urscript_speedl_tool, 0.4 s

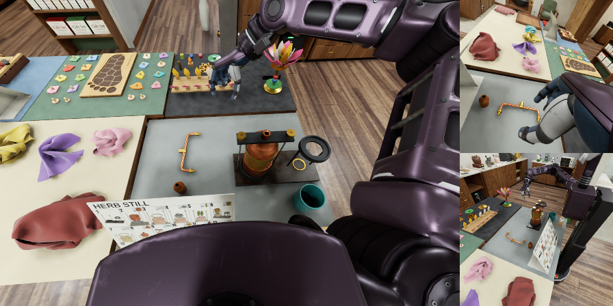R -17 296 345, -9 94 -32, -94 3 34, 28, tips 12 11 105, 13 68 106, 5 37 62, -8 34 55, -18 33 50. Base. Camera 713, 0 88 48, 100 0 0

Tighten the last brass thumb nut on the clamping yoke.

speedl(in_tool([0.001, -0.081, 0.101, 0.08, 0.63, -0.18]), a=5)
rq_move(166)
set_thumb([0.000, 0.000, 0.000])
set_index([0.000, 0.000, 0.000])
set_middle([0.000, 0.000, 0.000])
set_ring([0.000, 0.000, 0.000])
set_little([0.000, 0.000, 0.000])
set_base([0.000, 0.000, 0.000])
